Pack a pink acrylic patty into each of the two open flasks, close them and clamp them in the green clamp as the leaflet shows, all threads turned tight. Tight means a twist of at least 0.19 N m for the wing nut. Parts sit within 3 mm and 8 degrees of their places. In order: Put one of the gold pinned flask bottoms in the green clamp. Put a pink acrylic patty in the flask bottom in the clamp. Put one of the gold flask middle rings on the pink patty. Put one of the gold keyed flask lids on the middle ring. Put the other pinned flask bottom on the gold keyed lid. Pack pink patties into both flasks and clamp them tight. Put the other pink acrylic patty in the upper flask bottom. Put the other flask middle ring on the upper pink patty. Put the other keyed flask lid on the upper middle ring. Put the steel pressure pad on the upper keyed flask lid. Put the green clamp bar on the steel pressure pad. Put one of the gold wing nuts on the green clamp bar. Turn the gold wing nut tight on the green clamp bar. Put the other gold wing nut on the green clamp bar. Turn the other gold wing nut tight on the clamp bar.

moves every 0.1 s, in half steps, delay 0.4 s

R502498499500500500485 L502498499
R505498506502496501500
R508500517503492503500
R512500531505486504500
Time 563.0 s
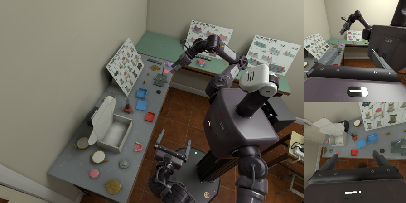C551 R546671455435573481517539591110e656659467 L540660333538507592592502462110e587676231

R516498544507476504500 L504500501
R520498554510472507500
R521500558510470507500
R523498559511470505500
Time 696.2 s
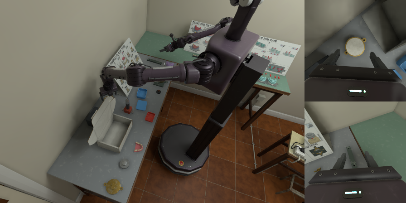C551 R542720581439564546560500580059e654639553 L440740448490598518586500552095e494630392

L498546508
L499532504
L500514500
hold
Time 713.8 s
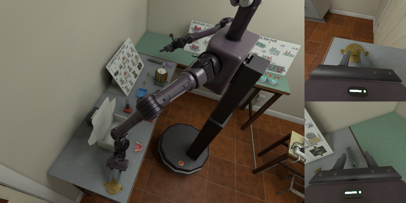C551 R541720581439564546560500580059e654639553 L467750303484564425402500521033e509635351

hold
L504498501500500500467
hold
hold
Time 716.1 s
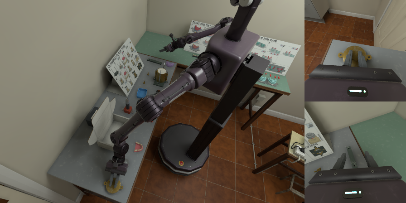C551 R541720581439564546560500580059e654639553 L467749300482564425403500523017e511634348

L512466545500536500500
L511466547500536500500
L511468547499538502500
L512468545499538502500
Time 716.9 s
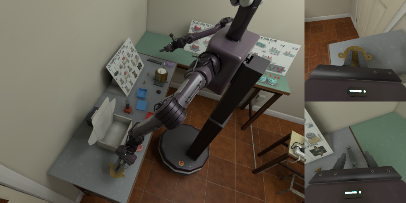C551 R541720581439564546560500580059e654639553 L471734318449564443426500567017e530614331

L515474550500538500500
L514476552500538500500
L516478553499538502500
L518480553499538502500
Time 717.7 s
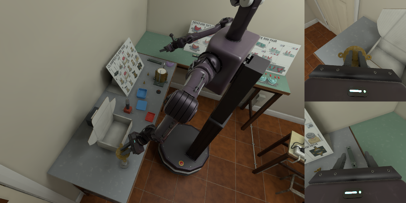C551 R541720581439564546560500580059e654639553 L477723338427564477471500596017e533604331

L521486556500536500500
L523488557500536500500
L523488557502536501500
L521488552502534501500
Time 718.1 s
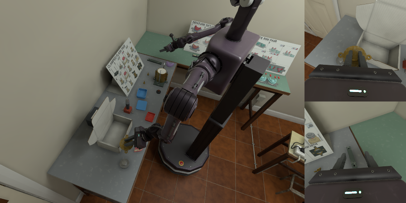C551 R541720581439564546560500580059e654639553 L481720351423564499499500600017e533602331

L518490545500530500500
L515492534499522502500
L511494520499514502500
L508496509500506500500
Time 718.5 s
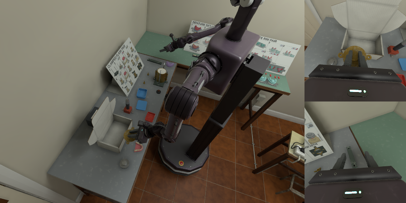C551 R541720581439564546560500580059e654639553 L486717365427564523530500595017e533600332

hold
hold
hold
hold
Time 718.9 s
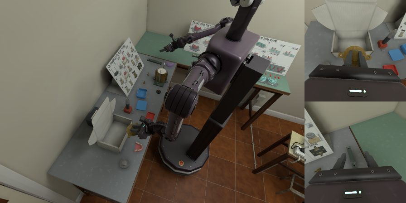C551 R541720581439564546560500580059e654639553 L488716371431564534544500590017e533599332

B501497504
B503487514
B506474529
B509462543
B512453553
B514446560
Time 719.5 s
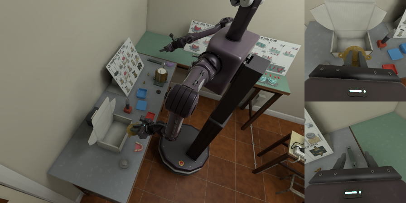C551 R541719581438564545559500580059e653639554 L489716371431564533543500590017e533599332

B516444563
B515446562
B513451557
B511458548
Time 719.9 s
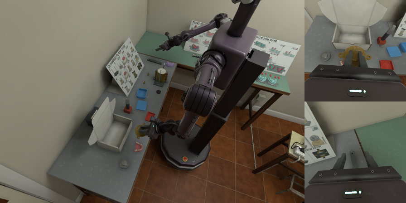C551 R530719585433564538549500587059e645639571 L503716370427564525532500595017e552599337

B508469536
B505481521
hold
hold
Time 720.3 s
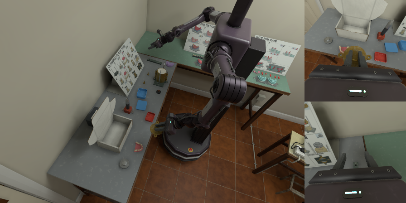C551 R509720590427564523530500595059e622639601 L528716374424564509512500599017e584599352

hold
hold
L503496505
hold
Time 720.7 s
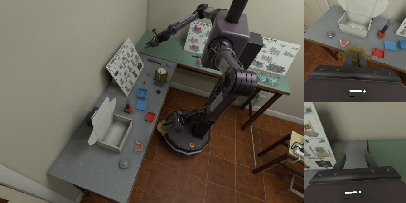C551 R503720590426564519525500597059e618639606 L534716375423564505506500600017e589599356

hold
hold
hold
hold
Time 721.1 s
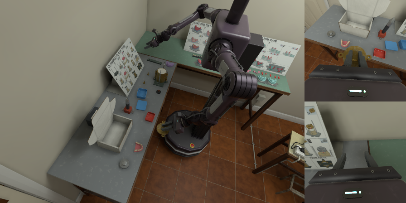C551 R503719589426564519525500597059e618639605 L534716374423564505506500600017e589599355

L491498516500506500500
L475496535500512500500
L458496559500518500500
L445496576500524500500
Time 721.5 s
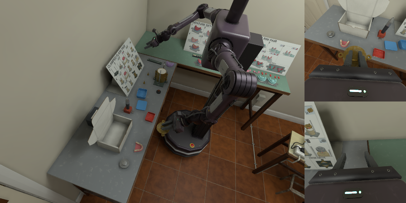C551 R503720589426564519525500597059e618639606 L533716375423564505506500600017e589599356

L436496584499526502500
L436498586499528502500
L441496589500530500500
L446496593500530500500
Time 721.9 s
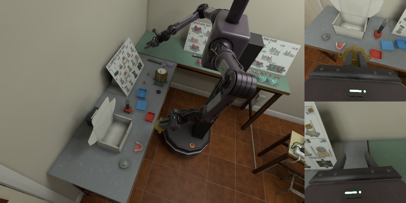C551 R503720589426564519525500597059e618639606 L526716384425564513517500599017e588600355

L455496597500530500500
L462496604502530501500
L473496607502530501500
L482496607500530500500
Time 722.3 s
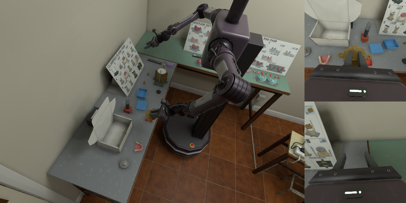C551 R503720589426564519525500597059e618639606 L512716404429564529538500592017e584607354

L491496610500530500500
L500496610500530500500
L504496609500530500500
L506496610500530500500
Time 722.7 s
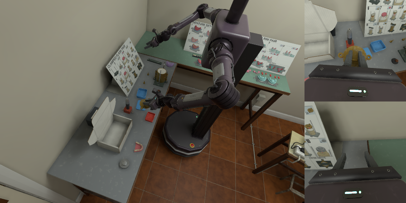C551 R503720589426564519525500597059e618639606 L505716424437564543556500583017e579614354

L505496612501528502500
L506496610501528502500e443556538
L506496608500530500500e442552544
L504496607500528500500e442552550
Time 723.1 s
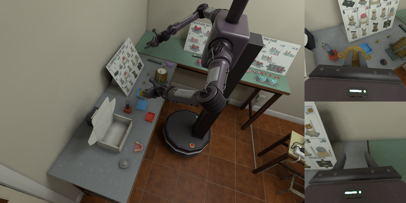C551 R503720589426564519525500597059e618639606 L504716449448565556574500568017e571626357

L506498608500528500500
L506496608500530500500
L507496606500528500500
L507496606500528500500
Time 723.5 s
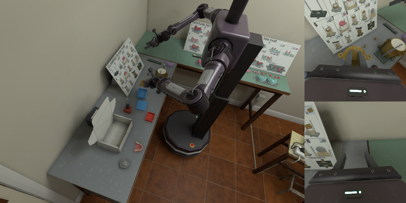C551 R503720590426564519525500597059e618639606 L505716474462564567587501549017e560638365

L507496606500530500500
L512496601500530500500
L527496587502530501500
L546496565502532501500
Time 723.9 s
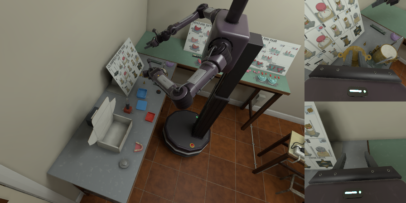C551 R503720590426564519525500597059e618639606 L507716501480564574597500526017e545650384

L572496533500532500500
L591496503499532502500
L601498481502530501500
L598500472501526498500
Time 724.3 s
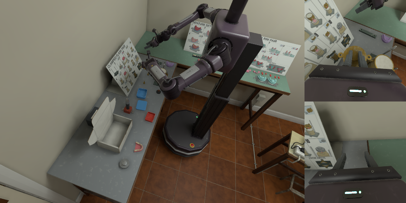C551 R503720590426564519525500597059e618639606 L510716521496564576600500506017e538654398

L580510475500522500500
L553518482500516500500
L528524489
L511526497
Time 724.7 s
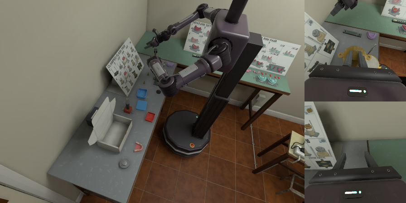C551 R503720590426564519525500597059e618639606 L528716523514564575598501482017e537654399

L504516499
hold
L501498496
hold
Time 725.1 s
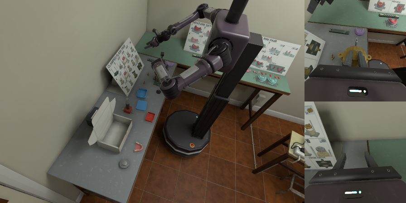C551 R503720590426564519525500597059e618639606 L541721519523565573595500470017e539655397

hold
L501498498502502501500
hold
L501502496
L501506496
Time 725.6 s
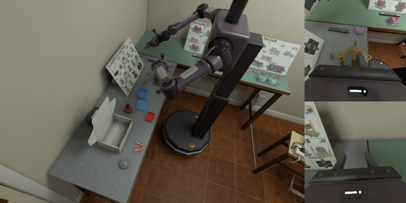C551 R503720590426564519525500597059e618639606 L541723519523565573595500470017e539656398

L501506498
L502506499
L503506497
L502506499
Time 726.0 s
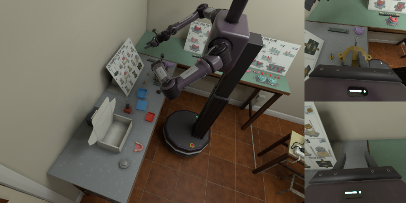C551 R503720590426564519525500597059e618639606 L541723519523564573595500469017e539656398

L501506498
L502504499
hold
hold
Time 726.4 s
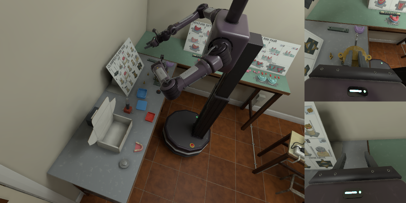C551 R503720590426564519525500597059e618639606 L541725519523564573595500469017e539657398

L501498498
hold
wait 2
L502498499500500500510
hold
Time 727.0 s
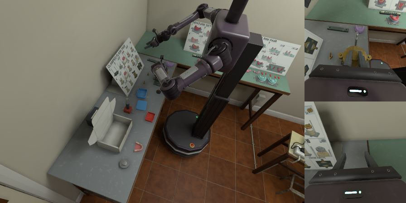C551 R503720590426564519525500597059e618639606 L541726519523564573595500469017e539657398

hold
hold
hold
hold
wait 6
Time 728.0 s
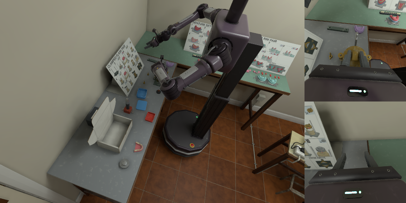C551 R503720590426564519525500597059e618639606 L541726519523564573595500469027e539657398

hold
hold
L500500494
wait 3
L498490485
L494478469500498500516
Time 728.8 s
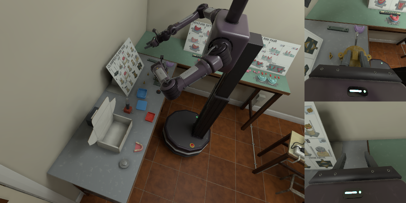C551 R503720590426564519525500597059e618639606 L541726519523564573595500469027e539657398

L486470448500492500500
L481470430500486500500
L478482423500476500500
L478498423500470500500
L477506422502466501500
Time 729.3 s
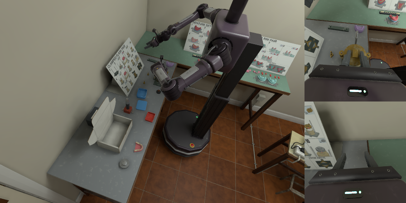C551 R503720590426564519525500597059e618639606 L539723515522564573596500471027e541653391

L474508424502464501500
L476508424500464500500
L477506422500464500500
L477506422500464500500
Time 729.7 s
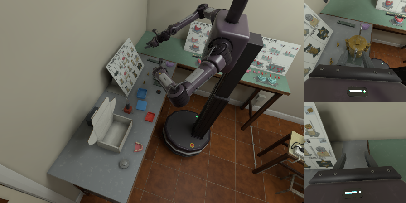C551 R503720590426564519525500597059e618639606 L534720498508564576599500490043e551647375

L477508421500466500500
L477508421500466500500
L475508420500464500500
L475508422501464502500
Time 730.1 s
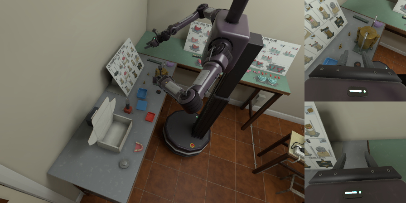C551 R503720590426564519525500597059e618639606 L528722483489564576599500514043e559642367

L477508421499464502500
L478508419500464500500
L477506421500464500500
L478508419500464500500
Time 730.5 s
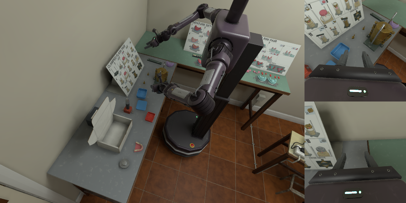C551 R503720590426564519525500597059e618639606 L521724463467564569590500543043e568632359

L480508419500464500500
L480508419499464502500
L478506417499466502500
L480506419500466500500
